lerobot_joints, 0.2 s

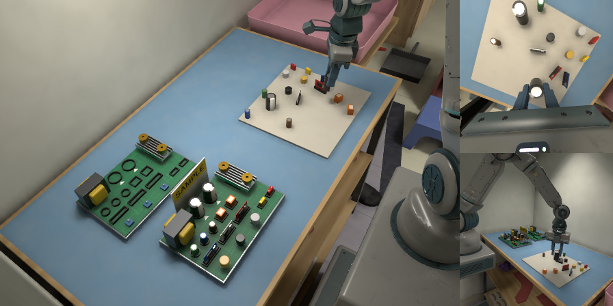R joints 55 29 14 110 -3 39 -69, 415 -325 102, 8 3 -100, 47 -88 1, 28. Torso joints 459. Base. Camera 164 503 774, 39 -52 -76, -84 -54 -6
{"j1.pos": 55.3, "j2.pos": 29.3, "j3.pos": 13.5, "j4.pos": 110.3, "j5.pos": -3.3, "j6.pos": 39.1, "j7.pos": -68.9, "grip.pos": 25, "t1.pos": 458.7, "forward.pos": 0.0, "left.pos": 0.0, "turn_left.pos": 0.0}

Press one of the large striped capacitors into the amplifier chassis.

{"j1.pos": 49.5, "j2.pos": 27.7, "j3.pos": 14.8, "j4.pos": 111.0, "j5.pos": -3.4, "j6.pos": 40.2, "j7.pos": -64.4, "grip.pos": 1, "t1.pos": 458.7, "forward.pos": 0.2, "left.pos": 0.0, "turn_left.pos": 0.0}
